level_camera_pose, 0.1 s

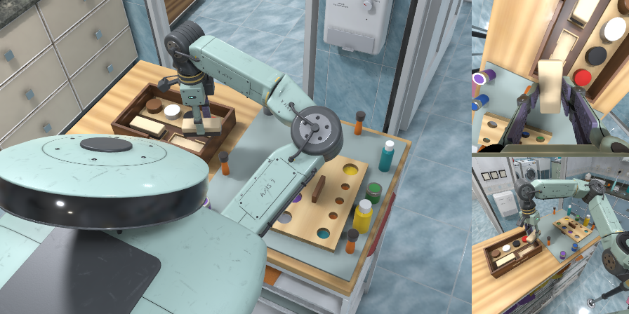R -156 863 878, 1 100 -1, 4 0 100, 38. Base. Camera 997, -6 75 66, 100 8 0
R461716470501600499504500600038 B500500500

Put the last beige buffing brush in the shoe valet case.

R452719475500600500531500595000
